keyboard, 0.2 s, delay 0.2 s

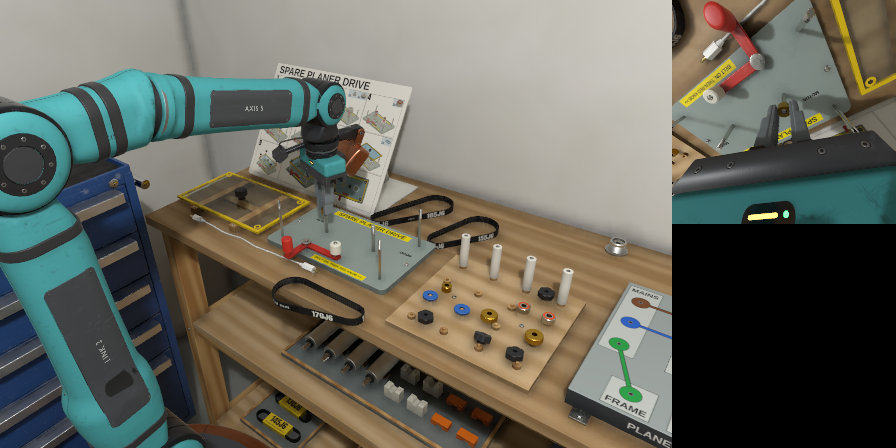R -47 537 972, 0 100 0, -50 0 86, 16. Camera 612, -2 51 86, 100 5 0

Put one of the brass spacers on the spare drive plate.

> a1 x16
